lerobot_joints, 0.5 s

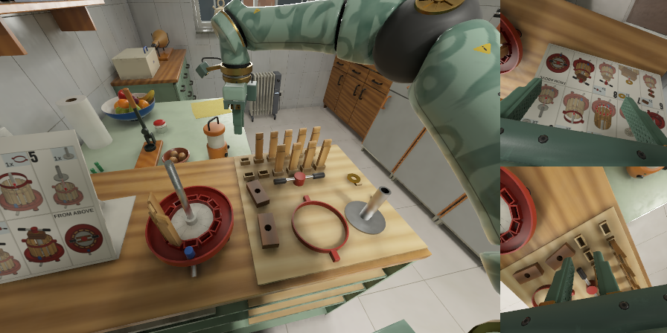R joints 125 13 -117 63 -90 102 -58, 598 -110 1058, 0 0 -100, 93 -36 0, 28. L joints 153 76 -109 121 158 -131 94, 382 356 1142, 17 0 -99, 0 100 0, 110. Torso joints 278. Base. Head -16 43. Camera 170 -22 1318, 70 -20 -69, -27 -96 0
{"right_j1.pos": 125.4, "right_j2.pos": 12.9, "right_j3.pos": -116.9, "right_j4.pos": 62.5, "right_j5.pos": -90.0, "right_j6.pos": 101.9, "right_j7.pos": -58.3, "right_grip.pos": 25, "left_j1.pos": 152.7, "left_j2.pos": 75.8, "left_j3.pos": -109.0, "left_j4.pos": 121.3, "left_j5.pos": 158.3, "left_j6.pos": -131.1, "left_j7.pos": 94.0, "left_grip.pos": 100, "t1.pos": 278.0, "forward.pos": 0.0, "left.pos": 0.0, "turn_left.pos": 0.0, "pan.pos": -15.6, "tilt.pos": 43.3}

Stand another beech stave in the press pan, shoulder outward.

{"right_j1.pos": 119.9, "right_j2.pos": 13.7, "right_j3.pos": -120.8, "right_j4.pos": 47.6, "right_j5.pos": -90.8, "right_j6.pos": 103.1, "right_j7.pos": -90.3, "right_grip.pos": 25, "left_j1.pos": 152.7, "left_j2.pos": 75.8, "left_j3.pos": -109.0, "left_j4.pos": 121.3, "left_j5.pos": 158.3, "left_j6.pos": -131.1, "left_j7.pos": 94.0, "left_grip.pos": 100, "t1.pos": 278.0, "forward.pos": 0.0, "left.pos": 0.0, "turn_left.pos": 0.0, "pan.pos": -15.5, "tilt.pos": 43.3}
